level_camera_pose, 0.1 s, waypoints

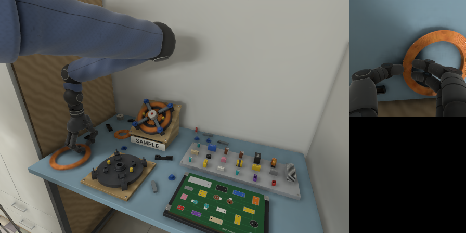R -433 568 813, 0 100 0, -53 0 -85, 16, tips 0 -20 158, 15 18 161, -15 19 161. Base. Camera 583, 1 44 90, 100 -1 0
R392642453500600500447500415016t500500500i500500500m500500500 B500500500

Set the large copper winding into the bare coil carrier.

R392636453500600499447500415002t500517490i500484492m500484491
